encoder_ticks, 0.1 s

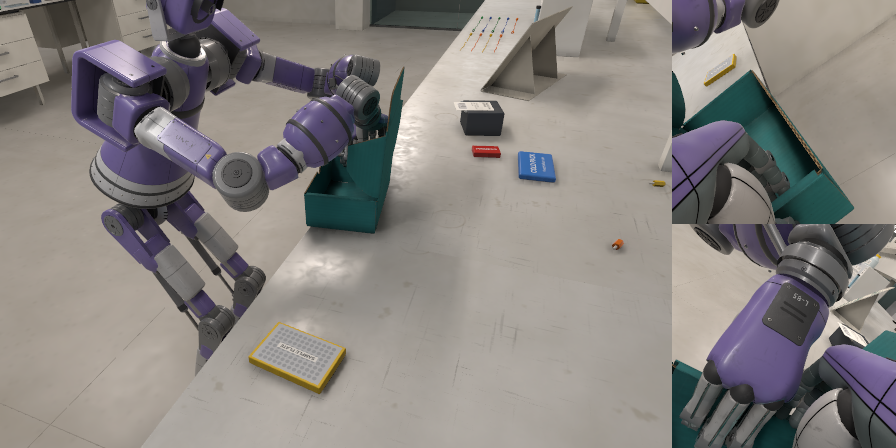R joints 92 13 -53 86 81 -77 -27, 508 95 994, 1 12 -99, 6 99 12, 40, tips 15 19 125, 21 74 125, 4 74 125, -12 75 122. L joints 80 46 -43 112 89 -86 -32, 443 116 959, 1 6 -100, -7 100 6, 12, tips 15 -35 124, 21 -63 125, 5 -63 124, -13 -61 121. Torso joints 413. Base. Camera 807 -912 1479, -31 78 -55, 94 35 -2
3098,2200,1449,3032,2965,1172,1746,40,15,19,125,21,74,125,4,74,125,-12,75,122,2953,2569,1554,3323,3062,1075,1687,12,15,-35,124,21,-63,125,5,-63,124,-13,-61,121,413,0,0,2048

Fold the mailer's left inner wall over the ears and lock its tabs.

3096,2193,1426,3017,2944,1166,1745,43,15,19,124,21,80,127,4,74,125,-13,74,121,2947,2571,1555,3325,3060,1080,1694,1,16,-44,120,21,-58,123,5,-61,123,-12,-59,120,412,0,0,2048
